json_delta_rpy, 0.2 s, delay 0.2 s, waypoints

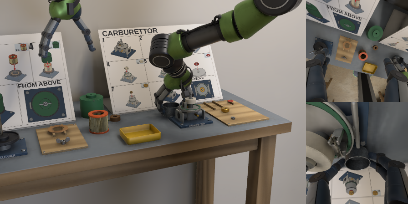R 619 -80 32, 41 -9 -91, 23 97 0, 52, tips 0 -34 145, 12 34 147, -12 34 147. L 716 221 238, 4 0 -100, 0 -100 0, 126, tips 0 75 145, 12 -74 147, -12 -74 147. Base. Camera -308 627 423, 79 -54 -31, -57 -82 -1

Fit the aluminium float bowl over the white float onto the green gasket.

{"right": {"position": {"x": 1.8, "y": 0.9, "z": 73.0}, "grip": 0.29, "thumb": {"thumb_x": 0.0, "thumb_y": 9.4, "thumb_z": -1.6}, "index": {"index_x": 0.0, "index_y": -8.5, "index_z": -1.1}, "middle": {"middle_x": 0.0, "middle_y": -8.0, "middle_z": -1.1}}, "left": {"position": {"x": -0.1, "y": -0.3, "z": 0.5}, "rotation": {"roll": 0.0, "pitch": -0.1, "yaw": 0.0}}, "base": {"forward": -0.2, "left": -0.2, "turn_left": 0.0}}
